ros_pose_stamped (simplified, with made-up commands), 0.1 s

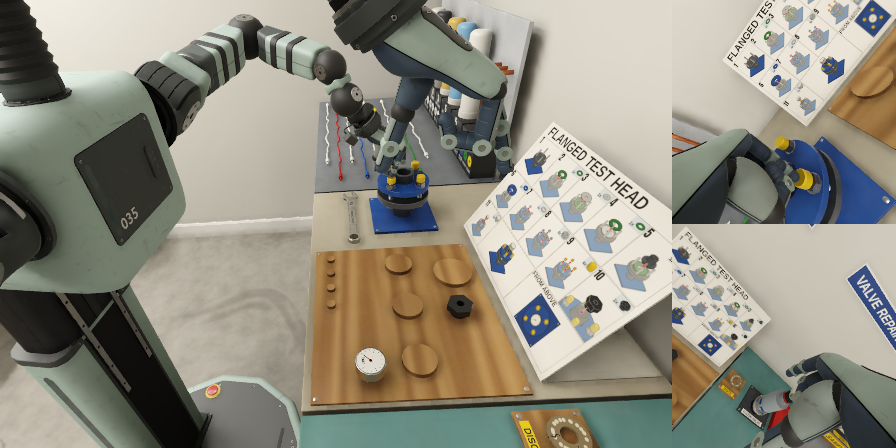R 509 -104 427, -1 0 -100, 100 1 -1, 61, tips 13 -11 103, 13 89 104, 5 37 62, -9 34 56. L 471 400 142, 1 0 -100, -99 -13 -1, 0, tips 17 -37 68, 15 -40 104, 5 -37 63, -8 -34 55. Base. Camera 464 -390 573, -14 79 -59, 99 13 -6
right_pose: {position: {x: 0.5086, y: -0.1042, z: 0.4270}, orientation: {x: -0.705, y: -0.709, z: 0.004, w: 0.001}}
right_gripper: {position: 0.0607}
right_thumb: {thumb_x: 0.0127, thumb_y: -0.0106, thumb_z: 0.1032}
right_index: {index_x: 0.0127, index_y: 0.0889, index_z: 0.1037}
right_middle: {middle_x: 0.0051, middle_y: 0.0366, middle_z: 0.0623}
right_ring: {ring_x: -0.0086, ring_y: 0.0339, ring_z: 0.0556}
left_pose: {position: {x: 0.4705, y: 0.4003, z: 0.1422}, orientation: {x: -0.753, y: 0.659, z: -0.003, w: 0.004}}
left_gripper: {position: 0.0000}
left_thumb: {thumb_x: 0.0173, thumb_y: -0.0371, thumb_z: 0.0676}
left_index: {index_x: 0.0145, index_y: -0.0397, index_z: 0.1044}
left_middle: {middle_x: 0.0051, middle_y: -0.0368, middle_z: 0.0625}
left_ring: {ring_x: -0.0084, ring_y: -0.0336, ring_z: 0.0554}
base: {forward: 0.0000, left: 0.0000, turn_left: 0.000}

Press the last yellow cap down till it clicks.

right_pose: {position: {x: 0.5083, y: -0.1045, z: 0.4270}, orientation: {x: -0.705, y: -0.709, z: 0.004, w: 0.002}}
right_gripper: {position: 0.0606}
right_thumb: {thumb_x: 0.0127, thumb_y: -0.0106, thumb_z: 0.1033}
right_index: {index_x: 0.0128, index_y: 0.0880, index_z: 0.1042}
right_middle: {middle_x: 0.0050, middle_y: 0.0367, middle_z: 0.0623}
right_ring: {ring_x: -0.0083, ring_y: 0.0336, ring_z: 0.0559}
left_pose: {position: {x: 0.4682, y: 0.4015, z: 0.1363}, orientation: {x: -0.753, y: 0.658, z: -0.002, w: 0.003}}
left_thumb: {thumb_x: 0.0180, thumb_y: -0.0372, thumb_z: 0.0679}
left_index: {index_x: 0.0142, index_y: -0.0399, index_z: 0.1047}
left_middle: {middle_x: 0.0051, middle_y: -0.0368, middle_z: 0.0622}
left_ring: {ring_x: -0.0085, ring_y: -0.0335, ring_z: 0.0557}
